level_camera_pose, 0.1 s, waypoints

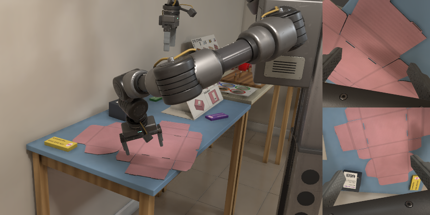R 44 223 1395, 0 100 0, -21 0 -98, 110. L -33 539 1130, 18 89 42, -96 26 -14, 110. Base. Camera 629, 2 33 95, 100 -5 0
R511556599500600500479500402110 L492635532518589542404526486110 B500500500

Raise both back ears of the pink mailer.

L483632540513597519402509519110
